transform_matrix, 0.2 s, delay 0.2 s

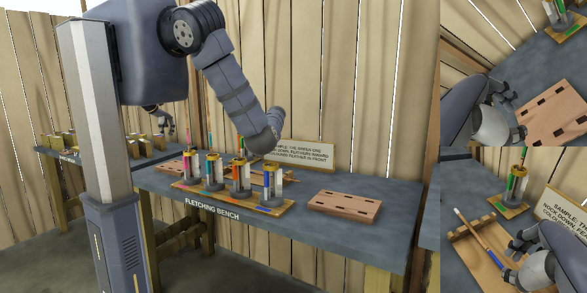R 524 -46 898, -21 33 -92, 84 54 1, 15, tips 15 31 125, 24 62 126, 6 62 126, -10 40 66, -21 39 59. L 393 404 965, 1 1 -100, -100 -6 -1, 28, tips 15 -25 125, 24 -68 126, 6 -69 126, -10 -40 66, -22 -39 60. Base. Camera -421 -744 1221, 70 67 -24, 68 -73 -6
right matrix: -0.498 0.842 -0.206 0.524 0.774 0.539 0.332 -0.046 0.391 0.006 -0.920 0.898; gripper: 0.015; thumb: 0.015 0.031 0.125; index: 0.024 0.062 0.126; middle: 0.006 0.062 0.126; ring: -0.010 0.040 0.066; little: -0.021 0.039 0.059
left matrix: 0.060 -0.998 0.009 0.393 -0.998 -0.060 0.006 0.404 -0.006 -0.010 -1.000 0.965; gripper: 0.028; thumb: 0.015 -0.025 0.125; index: 0.024 -0.068 0.126; middle: 0.006 -0.069 0.126; ring: -0.010 -0.040 0.066; little: -0.022 -0.039 0.060
base: 0.000 0.000 0.000

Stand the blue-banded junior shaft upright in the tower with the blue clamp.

right matrix: -0.090 0.991 -0.094 0.536 0.777 0.129 0.616 -0.012 0.623 -0.017 -0.782 0.846; index: 0.024 0.061 0.126; little: -0.022 0.039 0.060
left matrix: 0.060 -0.998 0.010 0.393 -0.998 -0.060 0.006 0.404 -0.006 -0.010 -1.000 0.966; index: 0.023 -0.068 0.125; little: -0.021 -0.039 0.060
